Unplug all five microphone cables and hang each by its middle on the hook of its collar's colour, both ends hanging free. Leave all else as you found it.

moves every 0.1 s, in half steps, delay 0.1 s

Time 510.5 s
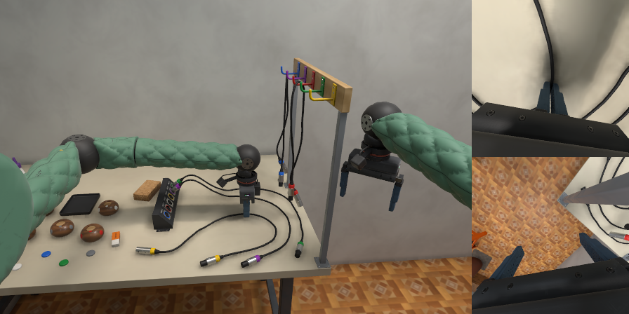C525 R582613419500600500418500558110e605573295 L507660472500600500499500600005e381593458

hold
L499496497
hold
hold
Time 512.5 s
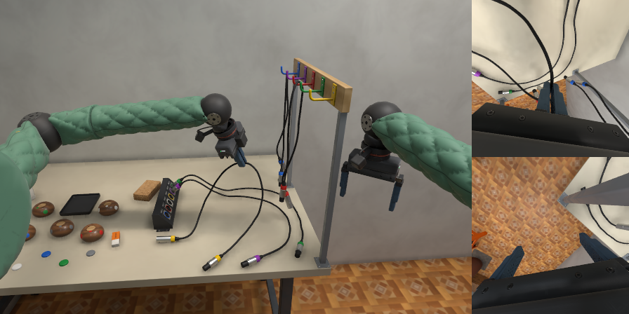C525 R582613418500600500418500558110e605572295 L504606469538588530534457584005e359575455

L494390487531534474500
L495392485531534474500
L499388481531534474500e462494489
L502392476530532476500
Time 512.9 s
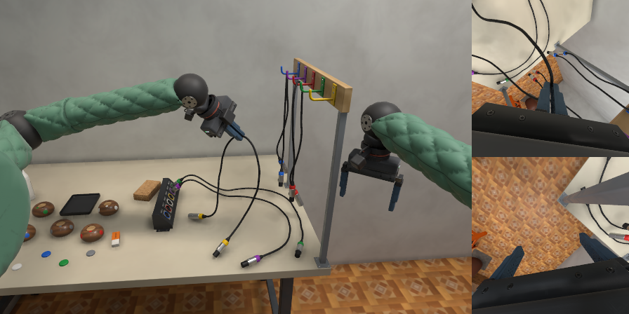C525 R582613419500600500418500558110e605572295 L503583466562570536542432560005e347573453

L508402467527528478500
L514414464524526479500
L521422459522524483500
L525426454519522483500e512494503
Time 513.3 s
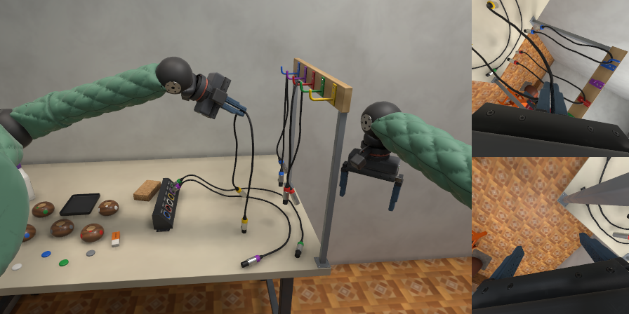C525 R582613419500600500418500558110e605572295 L504564461577554534541417539005e342571451

L528432449518520485500e519490504
L531434444518518485500e526492506
L536440438515518486500e537492508
L544446433514516487500e548490509
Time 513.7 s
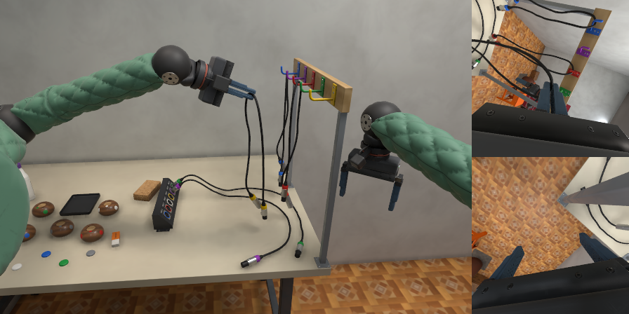C525 R582613419500600500418500558110e605572295 L511548448588538527534408518005e344568451

L547454432512512491500e554488511
L544464433509510493500e555488509
L539472442506508494500e549490508
L529478454506506494500
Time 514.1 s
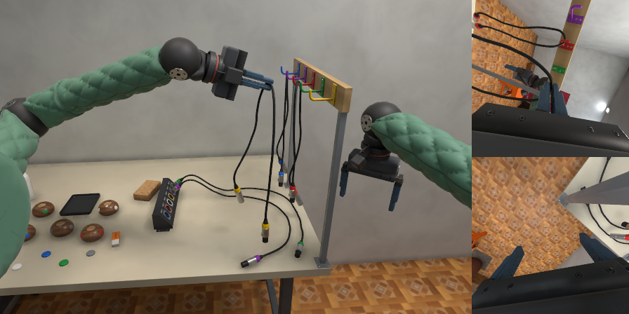C525 R582613419500600500418500558110e605573295 L520540436592531522530405509005e354564452

L525480461505504496500
L525482461505504496500
L523482465505504496500
L519484467504504498500
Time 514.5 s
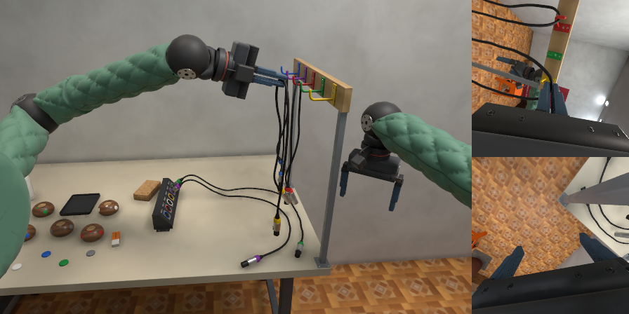C525 R582613419500600500418500558110e605573295 L526536427594527520527404504005e361561453

L508488482
L501492494501502498500
hold
L497498498
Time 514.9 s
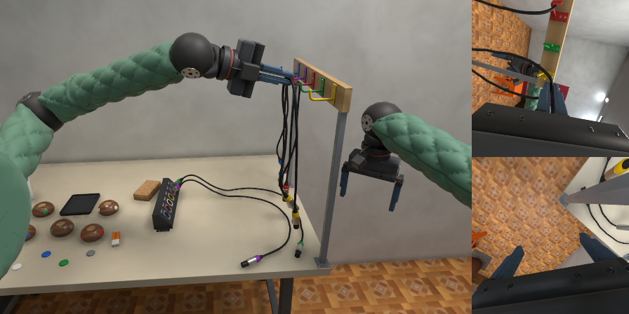C525 R582613419500600500418500558110e605573295 L529534423595526518526403502005e365560453

hold
hold
hold
hold
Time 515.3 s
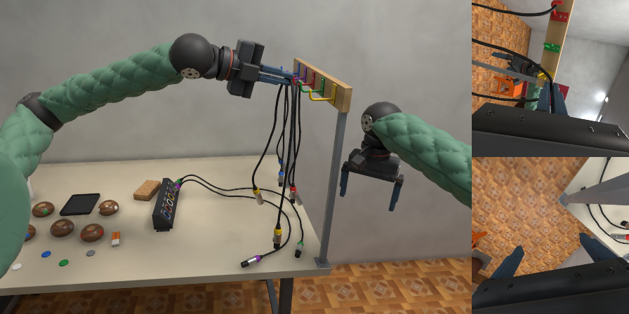C525 R582613419500600500418500558110e605573295 L529534423595526518526403502005e365560453

hold
hold
hold
hold
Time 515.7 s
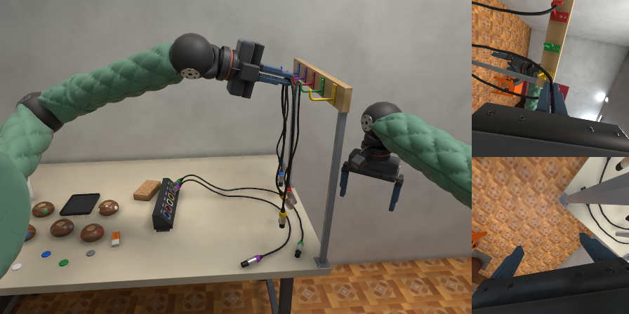C525 R582613419500600500418500558110e605573295 L529534423595526518526403502005e365560453

hold
hold
hold
hold
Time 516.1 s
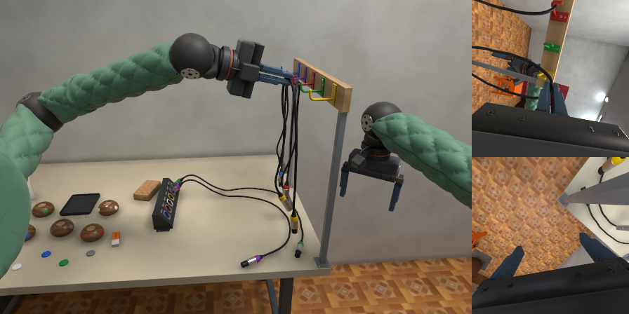C525 R582613419500600500418500558110e605573295 L529534423595526518526403502005e365560453

hold
hold
hold
hold
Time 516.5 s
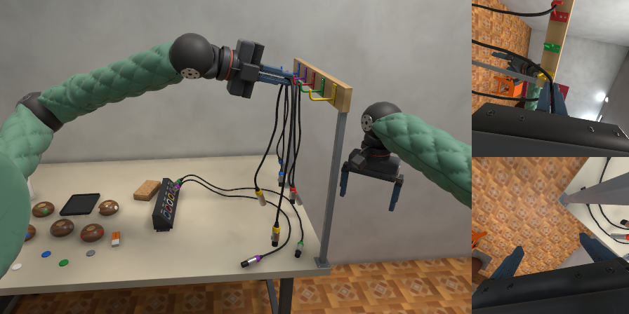C525 R582613419500600500418500558110e605573295 L529534423595526518526403502005e365560453

hold
hold
hold
hold
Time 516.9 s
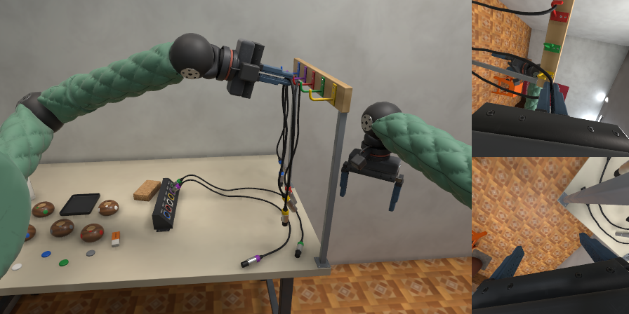C525 R582613419500600500418500558110e605573295 L529534423595526518526403502005e365560453

hold
hold
hold
hold
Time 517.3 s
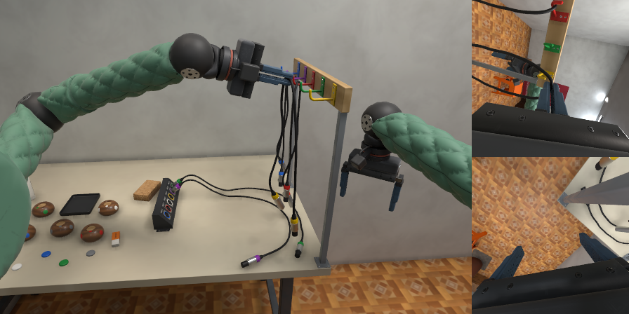C525 R582613419500600500418500558110e605573295 L529534423595526518526403502005e365560453

hold
hold
hold
hold
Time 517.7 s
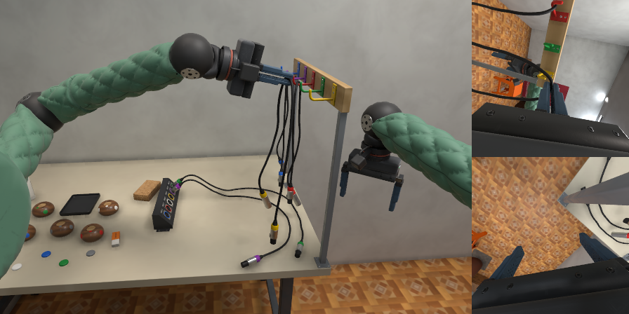C525 R582613419500600500418500558110e605573295 L529534423595526518526403502005e365560453

hold
hold
hold
hold
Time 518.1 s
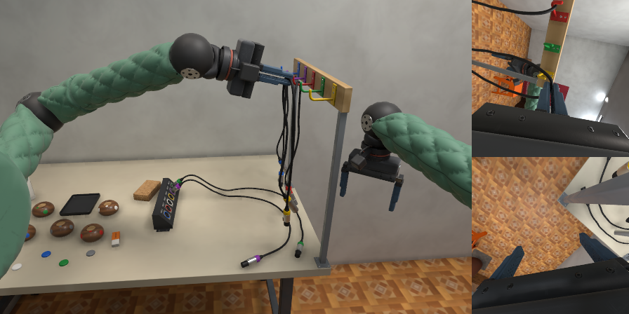C525 R582613419500600500418500558110e605573295 L529534423595526518526403502005e365560453

hold
hold
L512496503
L525496508
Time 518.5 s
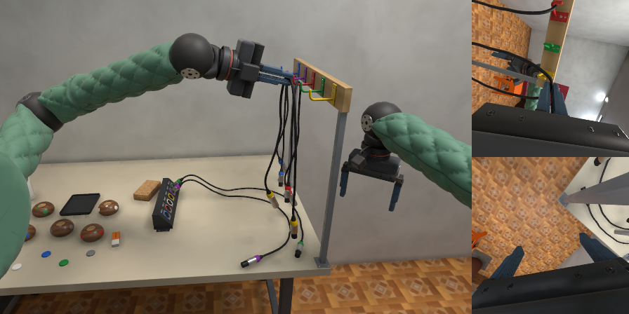C525 R582613419500600500418500558110e605573295 L529534423595526518526403502005e365560453

L532498509
L529498510
L528498507e531500502
L528498507
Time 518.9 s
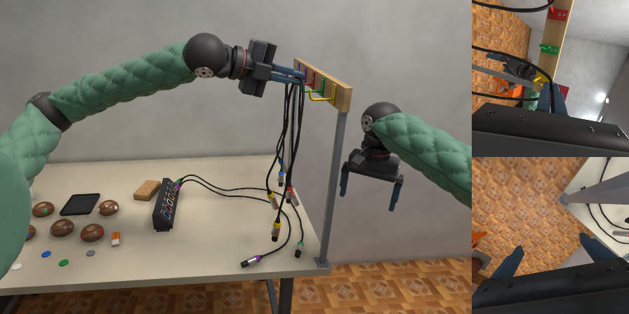C525 R582613419500600500418500558110e605573295 L536535426595526518526403502005e371560453

L527498509
L529502510
L529508510
L527514509
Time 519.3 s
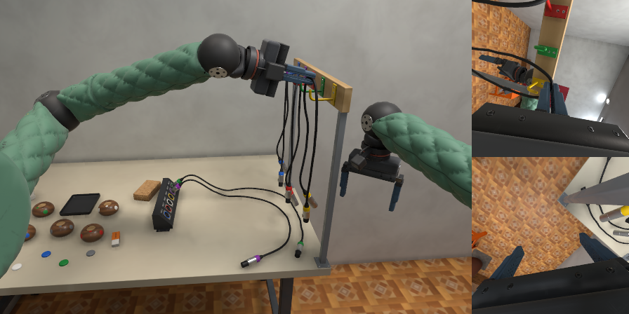C525 R582613419500600500418500558110e605572295 L543536428595526518526403502005e376559454

L525520508
L520526505
L510524503
L500518500500500500540
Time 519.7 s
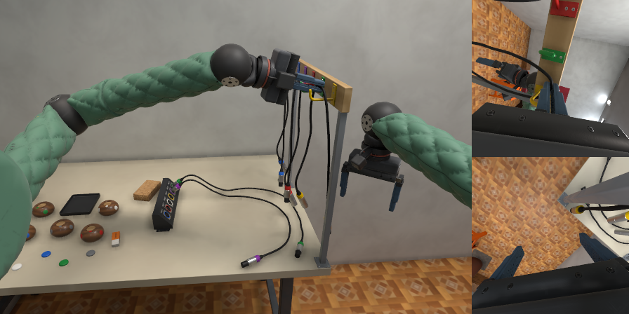C525 R582613419500600500418500558110e605572295 L549541430595526518526403502005e381562454

L497510498
hold
hold
hold
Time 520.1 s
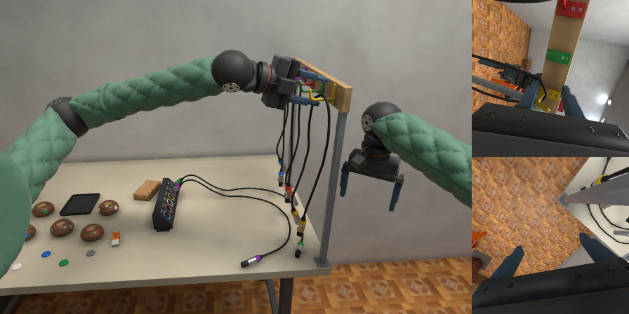C525 R582613418500600500418500558110e605572295 L549543430595526518526403502045e381564455

hold
hold
hold
L495496501
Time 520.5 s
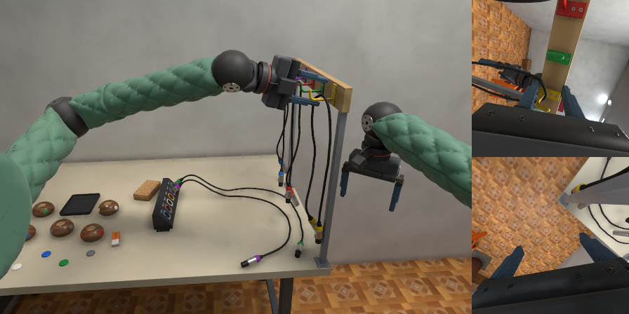C525 R582613418500600500418500558110e605572295 L549543430595526518526403502045e381564455

hold
hold
hold
L492498498
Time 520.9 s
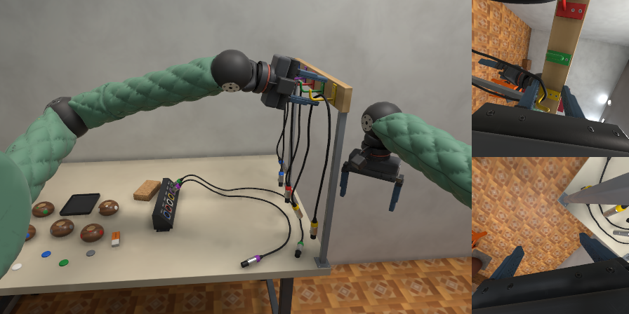C525 R582613419500600500418500558110e605572295 L549543430595526518526403502045e381564455

L474498494
L449498491
L431496487
L420496486e437508498
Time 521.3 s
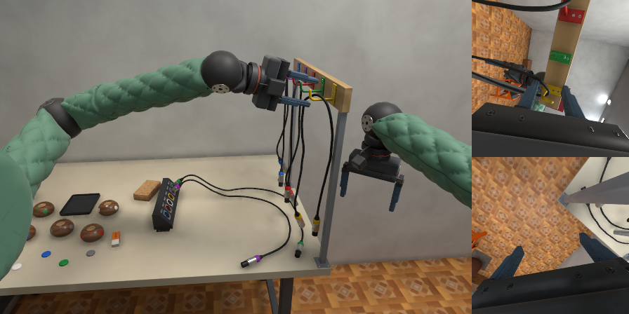C525 R582613419500600500418500558110e605572295 L542544429595526518526403502045e376565455

L417502488499498502500e429506495
L416510497496496502483
L416522513490492506500
L415538534485486510500
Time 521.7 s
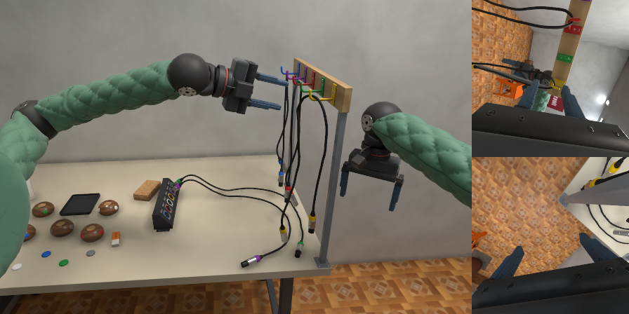C525 R582613418500600500418500558110e605572295 L524545428594527520527404505043e360566454

L420552553480480514500
L422564566475476515500e434522487
L423570568471474518500
L421570572470472520500
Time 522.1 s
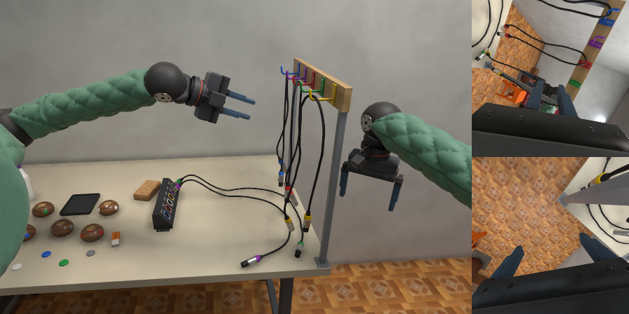C525 R582613419500600500418500558110e605573295 L506558441587540528534409525028e343571451

L423570573472472521500
L423572573472472521500e453518486
L422570570470472520500
L422566566470470520500
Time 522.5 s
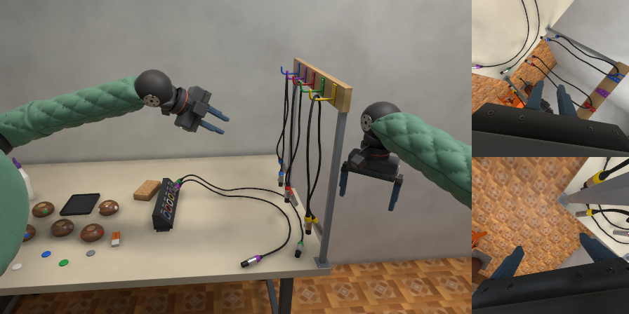C525 R582613419500600500418500558110e605573295 L491573455575557534538421549028e329575447

L424568567470470520500
L424566567471472518500
L422568566470472520500e477516491
L422566566472472521500e485510494
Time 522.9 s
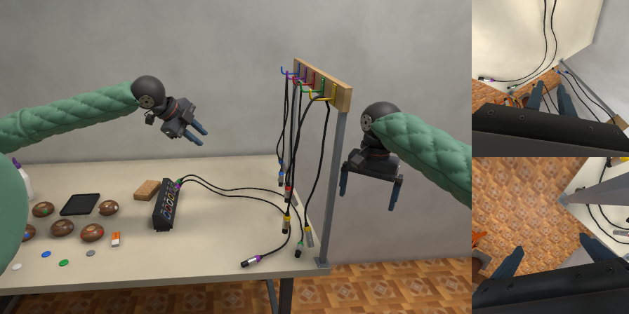C525 R582613419500600500418500558110e605573295 L474588471558574533534441573028e320580444

L422566566472472521500e490514497
L420568565473472519500e490516497
L423566564473472519500e496516500
L427566562473472519500e501518503
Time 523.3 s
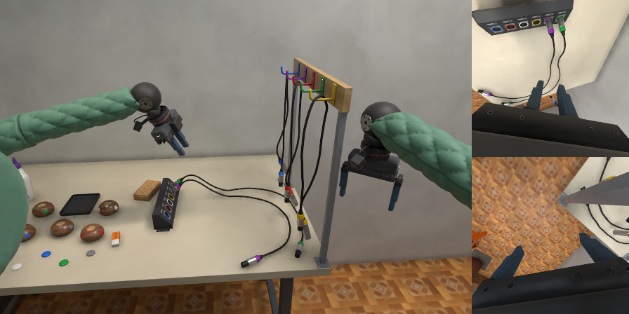C525 R582613419500600500418500558110e605573295 L454606488538589524522466592028e314583441

L436570553474474517500e510514506
L447574543475476515500
L468578527477476516500
L488580512479480516500
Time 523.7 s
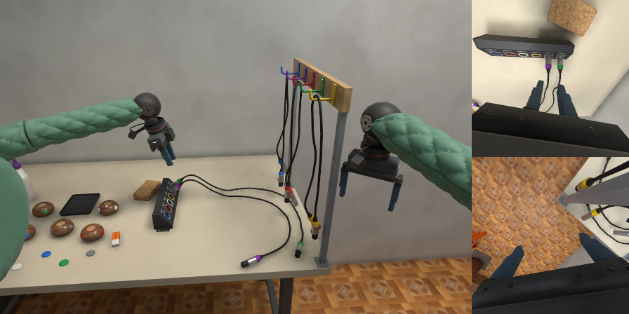C525 R582613419500600500418500558110e605573295 L442621499525596512508486599028e314586441

L500574500483484513500
L505554496489488507500
L503530495493492505500
hold
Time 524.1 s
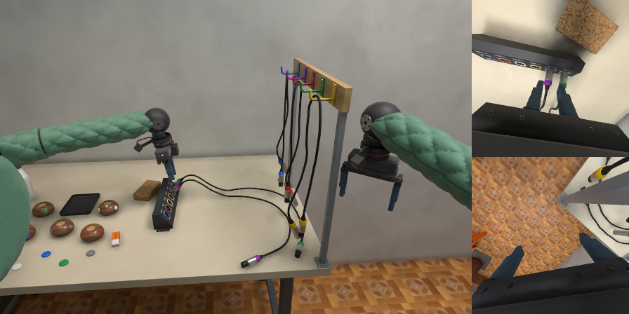C525 R582613419500600500418500558110e605573295 L441637500515599501496499600028e318590444

hold
hold
hold
hold
